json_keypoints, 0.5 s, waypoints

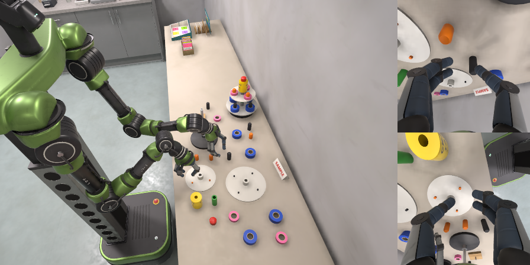R 444 -119 102, 0 0 -100, -96 29 0, 31, tips 0 -25 146, 12 24 147, -12 24 146. L 625 12 67, 28 -32 -91, 75 66 0, 40, tips 0 29 145, 12 -28 146, -12 -28 146. Base. Camera 486 -746 1044, 3 68 -73, 99 -13 -7
{"right": {"points": [443.8, -119.2, 221.6, 468.6, -126.2, 101.7, 419.5, -111.2, 101.6], "thumb": [0.0, -24.9, 145.6], "index": [11.5, 23.5, 146.7], "middle": [-11.5, 23.6, 146.4]}, "left": {"points": [591.5, 50.3, 176.2, 647.6, 31.7, 67.5, 602.4, -7.7, 67.5], "thumb": [0.0, 29.3, 145.3], "index": [11.5, -27.8, 146.5], "middle": [-11.5, -27.8, 146.5]}, "base": [0.0, 0.0, 0.000]}

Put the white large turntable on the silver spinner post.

{"right": {"points": [443.5, -119.3, 220.7, 468.3, -126.3, 100.7, 419.1, -111.2, 100.7], "index": [11.5, 23.6, 146.7], "middle": [-11.5, 23.0, 146.4]}, "left": {"points": [587.9, 17.4, 180.4, 644.0, -1.0, 71.7, 598.5, -40.7, 71.7], "thumb": [0.0, 29.6, 145.4], "index": [11.5, -28.1, 146.6], "middle": [-11.5, -28.1, 146.6]}, "base": [0.0, 0.1, 0.000]}
